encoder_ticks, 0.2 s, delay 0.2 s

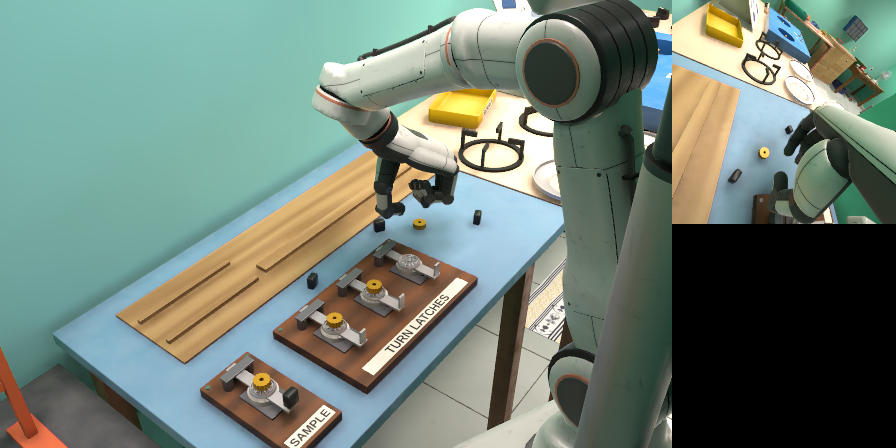R joints -11 12 107 -63 88 89, 558 -40 62, -2 1 -100, -1 -100 -1, 17, tips 24 39 154, 24 93 156, 9 62 106, -14 57 94, -30 55 84. Torso joints 359. Base. Camera -288 490 736, 75 -34 -57, -44 -90 -4
1929,2181,3264,1335,3048,3066,17,24,39,154,24,93,156,9,62,106,-14,57,94,-30,55,84,359,0,0,2048

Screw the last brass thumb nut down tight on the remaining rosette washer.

1970,2233,3267,1333,2937,3102,17,24,39,154,24,93,156,9,62,105,-14,57,94,-30,55,84,359,0,0,2048
